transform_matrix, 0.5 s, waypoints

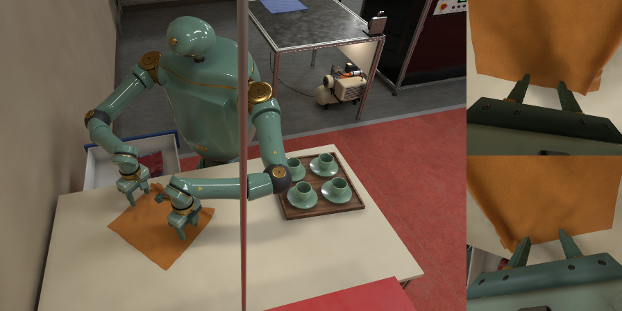R 495 -40 835, -1 0 -100, 100 -8 -1, 57. L 519 200 835, -1 0 -100, -100 7 1, 56. Base. Camera 968 669 1774, -61 -38 -69, -51 86 -2
right matrix: 0.078 0.997 -0.006 0.495 0.997 -0.078 -0.001 -0.040 -0.001 -0.006 -1.000 0.835; gripper: 0.057
left matrix: -0.067 -0.998 -0.009 0.519 -0.998 0.067 -0.001 0.200 0.002 0.009 -1.000 0.835; gripper: 0.056
base: 0.000 0.000 0.000

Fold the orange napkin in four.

right matrix: 0.085 0.996 -0.006 0.493 0.996 -0.085 0.001 -0.041 0.001 -0.006 -1.000 0.814
left matrix: -0.076 -0.997 -0.007 0.519 -0.997 0.076 0.002 0.200 -0.001 0.007 -1.000 0.813
